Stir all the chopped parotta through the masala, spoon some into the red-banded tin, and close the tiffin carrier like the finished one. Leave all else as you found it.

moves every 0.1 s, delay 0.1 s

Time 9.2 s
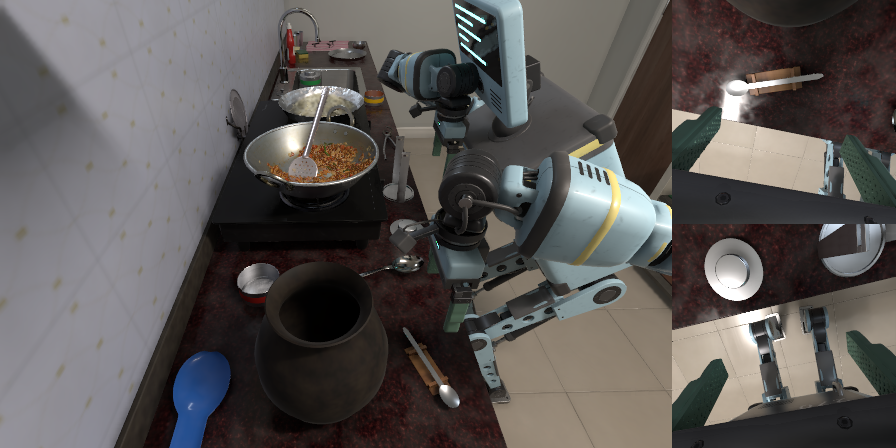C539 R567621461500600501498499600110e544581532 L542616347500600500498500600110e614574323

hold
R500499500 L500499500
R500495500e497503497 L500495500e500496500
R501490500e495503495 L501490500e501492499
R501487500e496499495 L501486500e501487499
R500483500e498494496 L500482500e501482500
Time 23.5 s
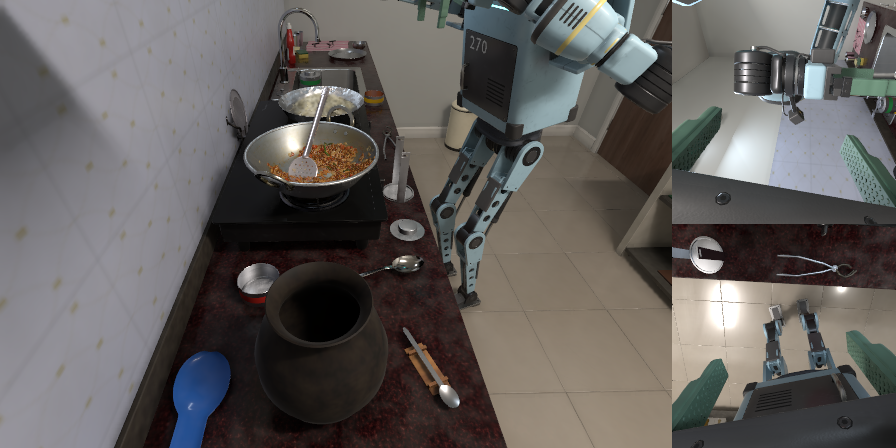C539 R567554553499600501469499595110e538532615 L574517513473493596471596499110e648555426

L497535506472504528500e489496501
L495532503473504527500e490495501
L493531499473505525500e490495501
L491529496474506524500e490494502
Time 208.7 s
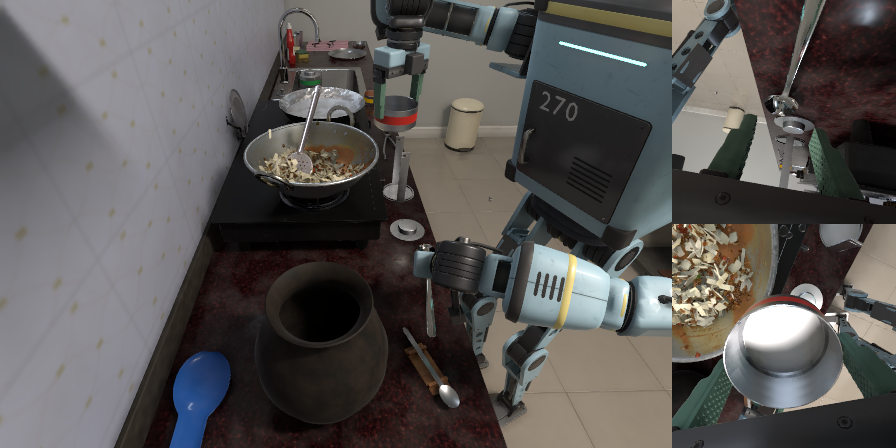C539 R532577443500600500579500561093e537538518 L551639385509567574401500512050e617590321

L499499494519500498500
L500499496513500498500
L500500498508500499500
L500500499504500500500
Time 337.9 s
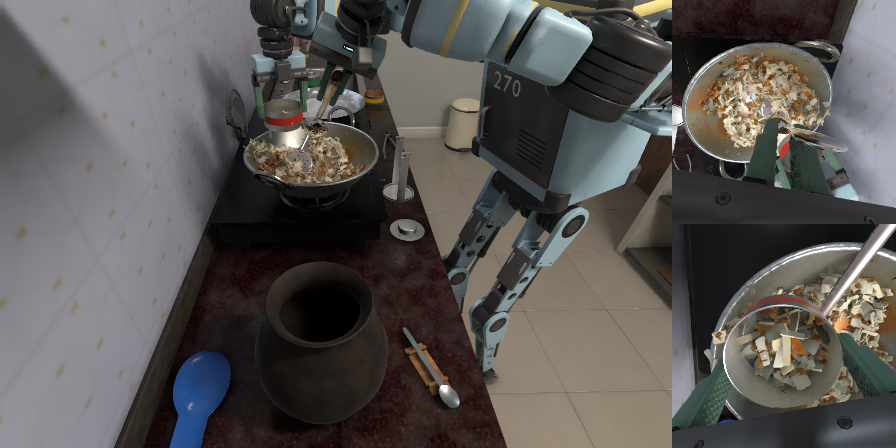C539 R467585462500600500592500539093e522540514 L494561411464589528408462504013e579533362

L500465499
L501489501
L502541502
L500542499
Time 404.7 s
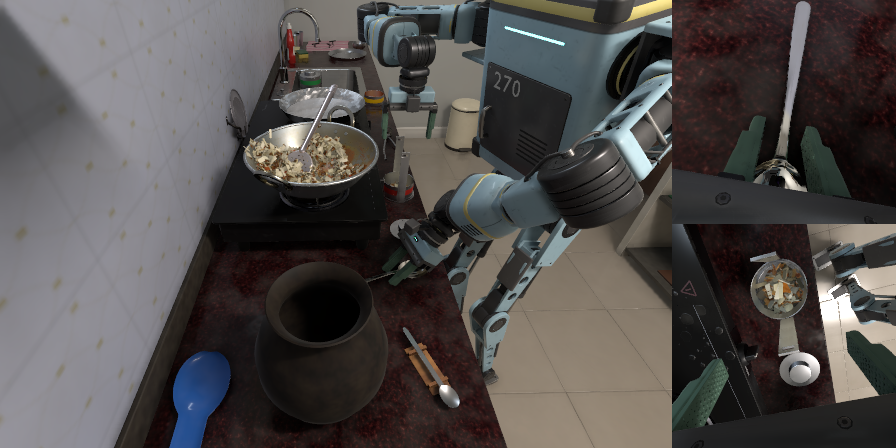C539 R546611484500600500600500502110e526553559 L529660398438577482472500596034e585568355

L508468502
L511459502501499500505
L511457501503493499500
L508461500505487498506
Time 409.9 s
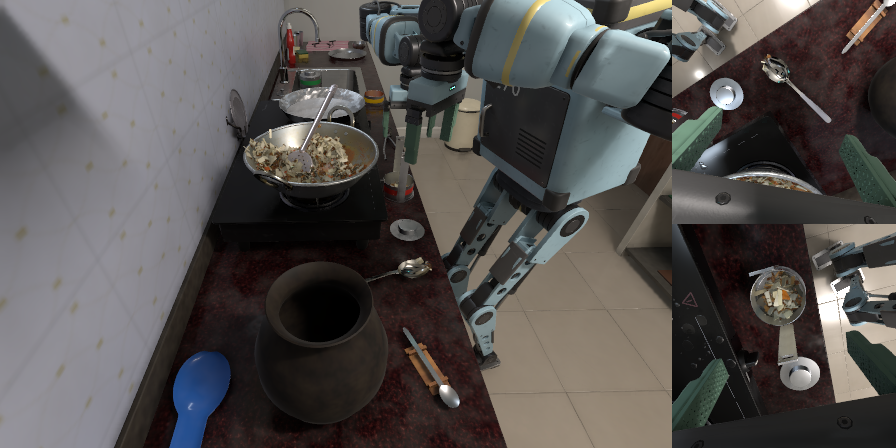C539 R548611489500600500600500500110e529553564 L541578402500600500433500426108e594533349

B476470474
B474468471
B473467471
B474469472
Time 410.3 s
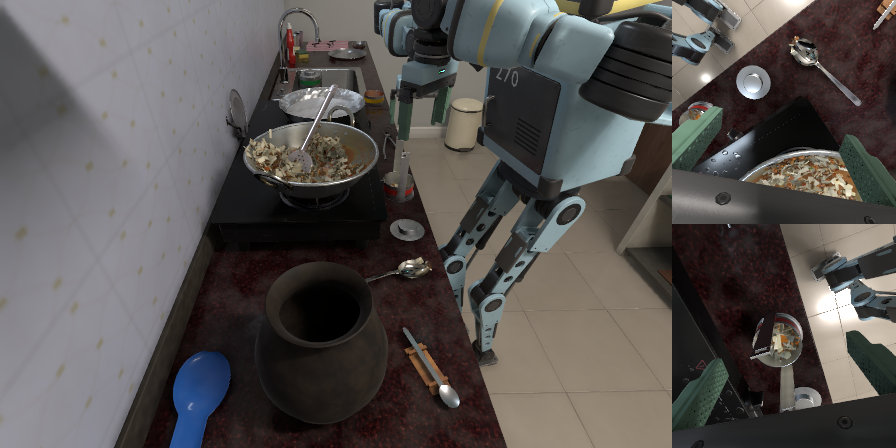C539 R556611511500600500600500492110e543553587 L542578425500600500427500431108e591533367

B476471474
B479475477
B484480482
B489486487
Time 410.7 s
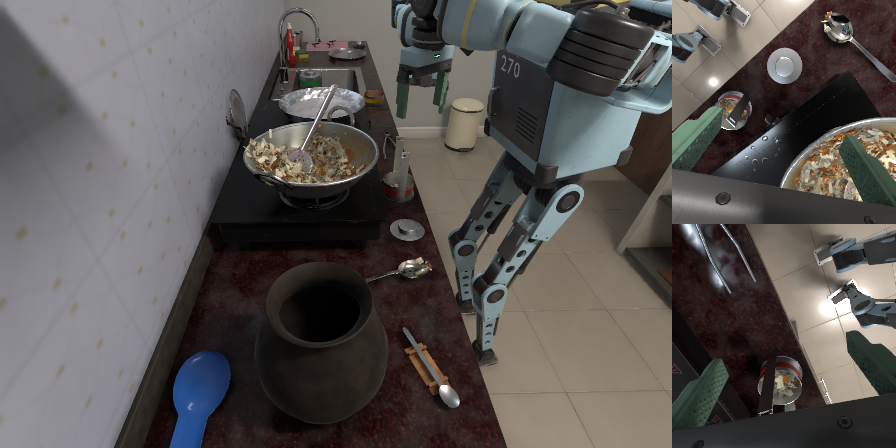C539 R566611533500600499599500484110e559553609 L545577449500600500422500437108e589533387

B494493493
B498497497
B501496497
B501491493
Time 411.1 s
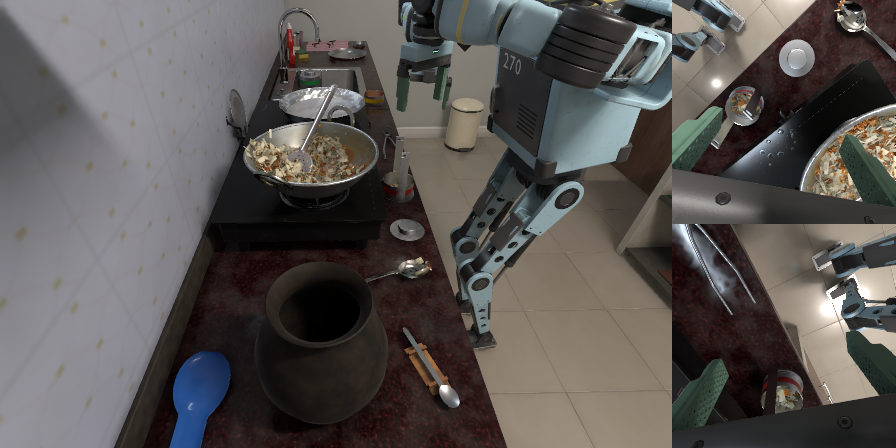C539 R569611539500600500598500481110e564553616 L546577456500600500420500440108e588533393

B501486488
L500499504500500500500 B501481484
B501477482
B501473479
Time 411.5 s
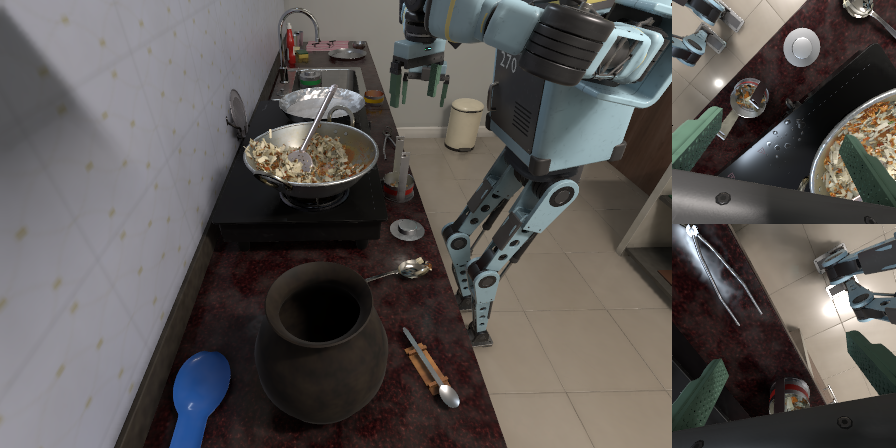C539 R569611547500600500597500478110e566553624 L543577464500600500418500442108e583533400

B501470476
B502468473
B502466472
B501464471
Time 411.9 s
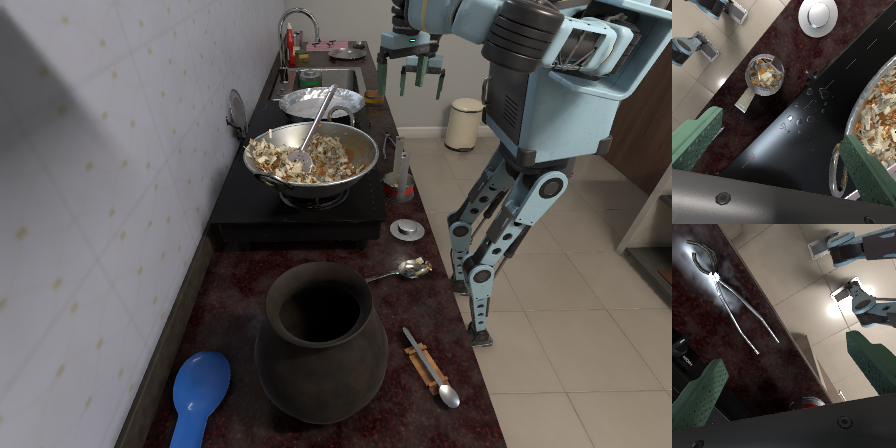C539 R570611565500600500596500471110e573553642 L538577484500600500414500448108e573533417

B501464470
B502464470
B502464470
B502465471
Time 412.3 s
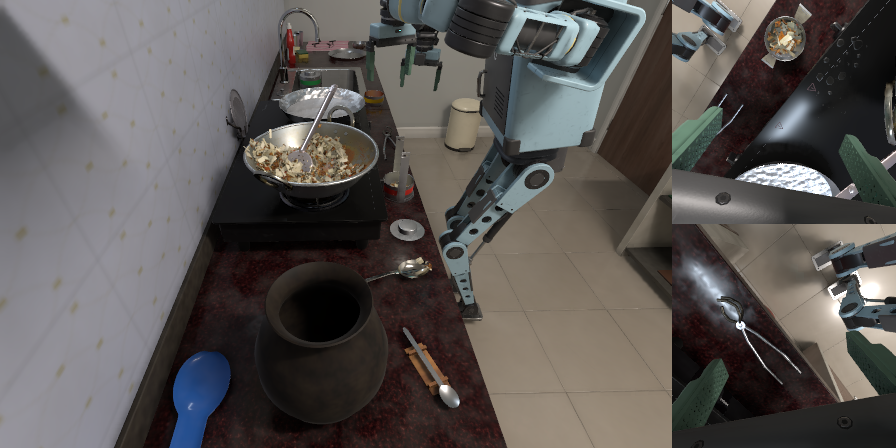C539 R573611588500600500593500462110e583553664 L534577510500600500410500456108e563533440

B501467473
B501470475
B501473478
B502476480
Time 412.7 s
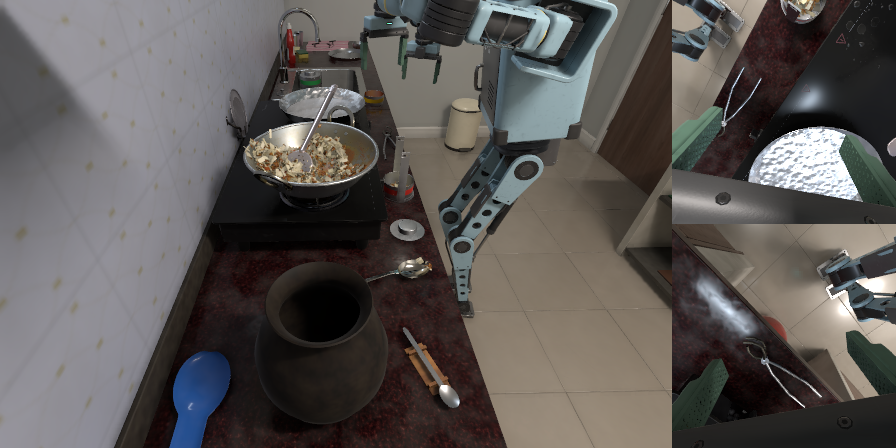C539 R577611609500600500589500454110e594553683 L532577534500600500407500464108e555533462

B501480484
B501485487
B501489491
B501494495
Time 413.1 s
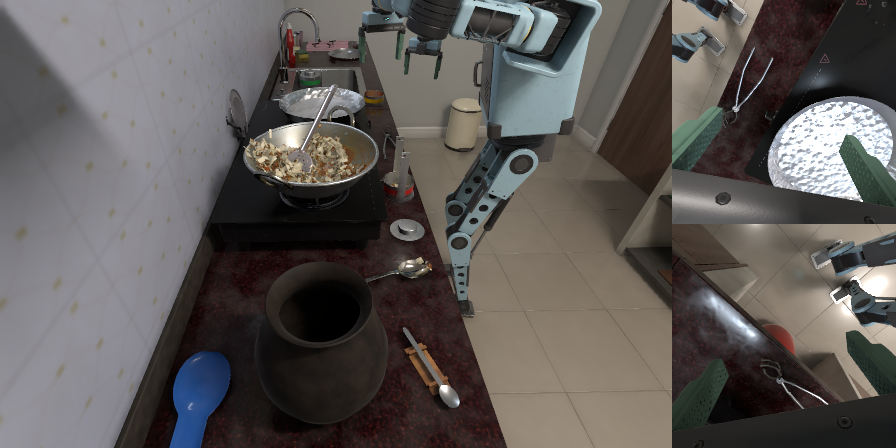C539 R581611621500600500587500450110e602553695 L532577549500600500405500469108e551533476

B500497498
B502496496
B505492492
B507486487
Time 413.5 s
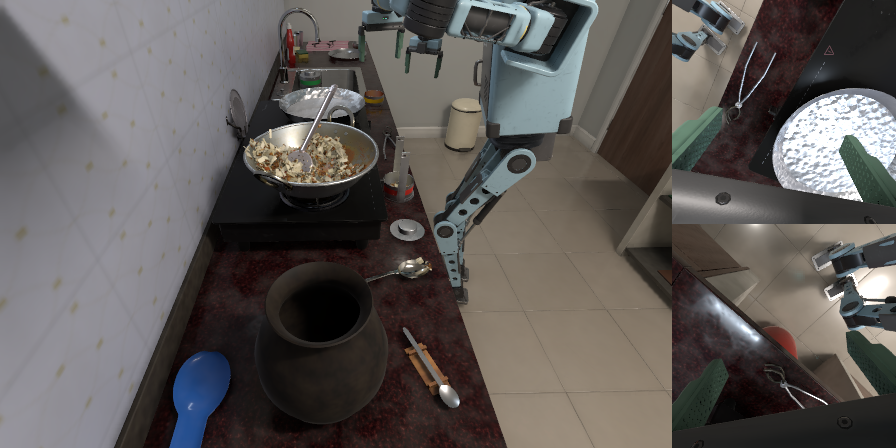C539 R582611623500600500586500449110e603553698 L532577552500600500405500470108e550533479

B509481482
B512476478
B514473474
B515470471
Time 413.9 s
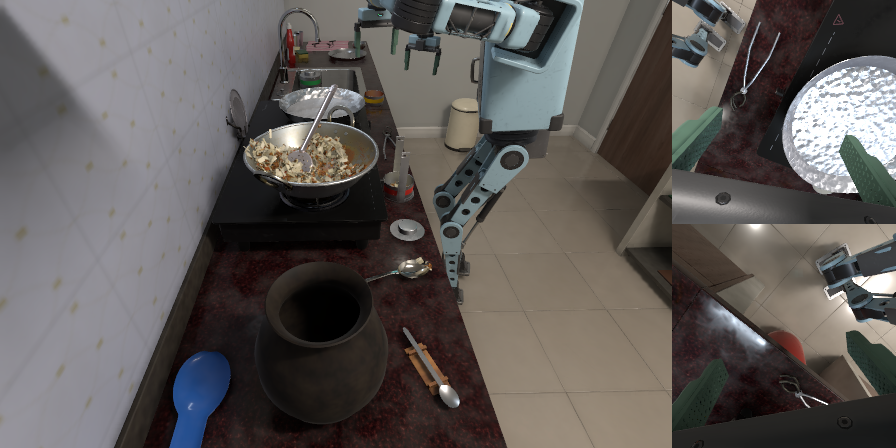C539 R583611635500600500583500444110e608553708 L529577567500600500403500475108e543534493

B517467469
B518465467
B518463466
B518463466
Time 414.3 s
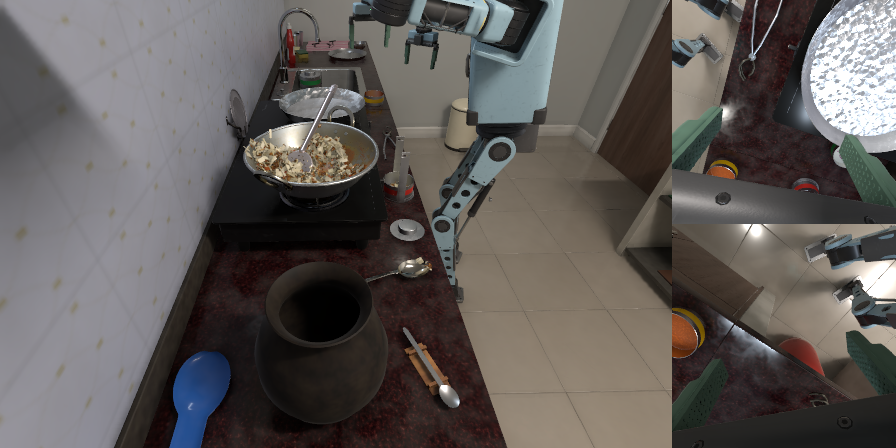C539 R585611656500600500577500437110e618553726 L525577593500600500401500485108e533533518

B518464466
B517466466
B516467468
B515469471
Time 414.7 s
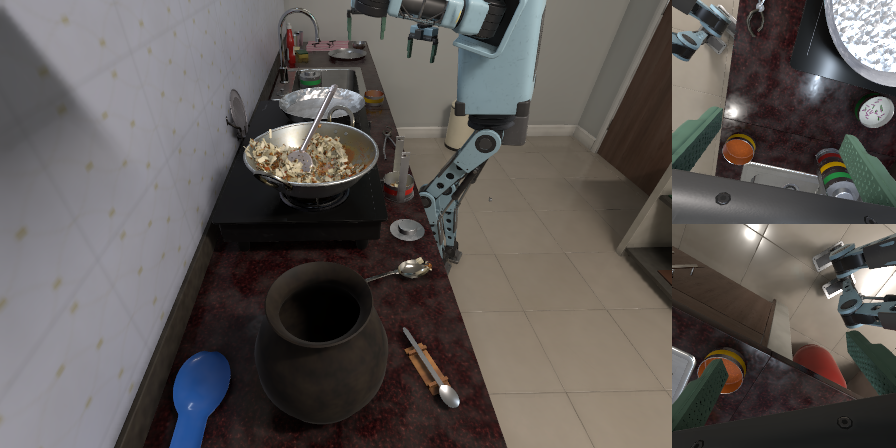C539 R591611680500600500570500429110e631553746 L525577624500600500400500495108e524533548

B514472474
B512476477
B510480481
B508485486
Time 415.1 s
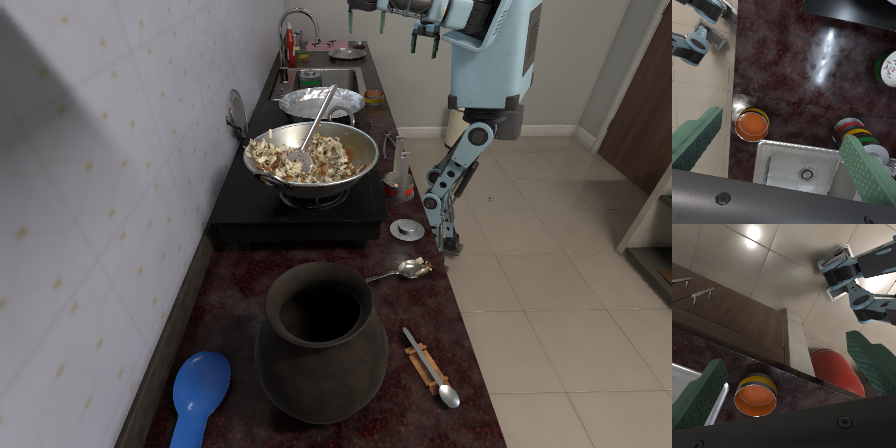C539 R597611698500600500564500423110e642553760 L526577647500600500400500503108e519533571

L500500498 B505491491
B503496495
hold
hold
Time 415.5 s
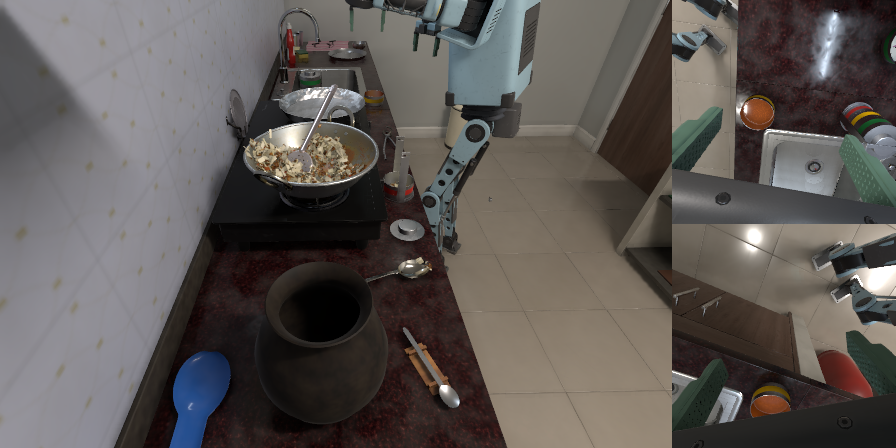C539 R600611704500600500562500421110e647553765 L528577656500600500400500507108e518533580

hold
hold
hold
hold
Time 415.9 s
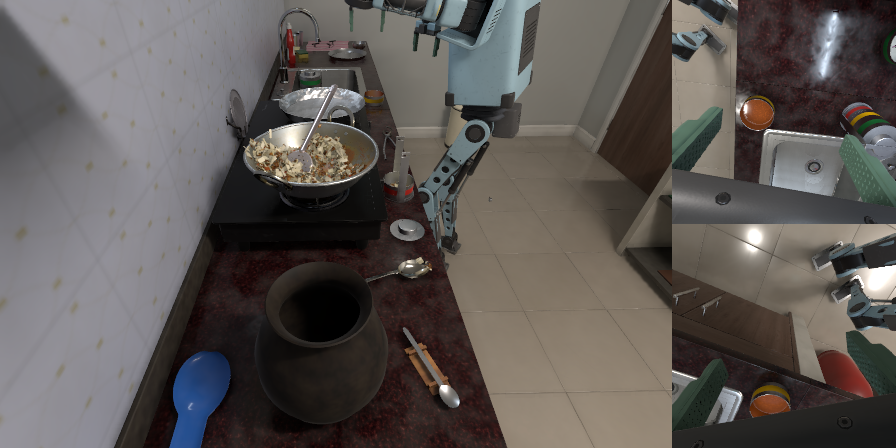C539 R600611704500600500562500421110e647553765 L527577655500600500400500507108e518533580

hold
R500502500e500505500 L500502500
R501509500499500499500e498527502 L499511501499500499500e493523505
R501519499499500498500e494551503 L499521501499500498500e486545509
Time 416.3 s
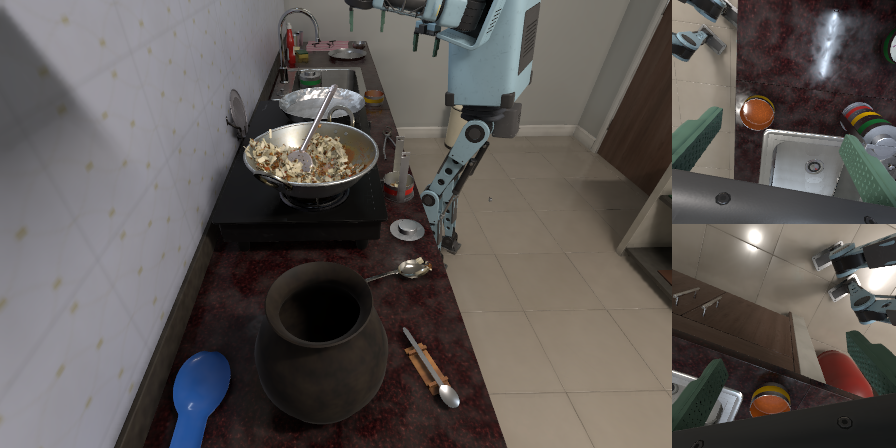C539 R600612704500600500562500421110e647554765 L527578655500600500400500507108e518534580

R500524500e491561503 L499526501e484553510
R499519500e491556502 L499518500e486547509
R499511500501500502500e491546500 L501508499501500502500e490537509
R499502501501500502500e494531497 L502499499501500502500e495523508
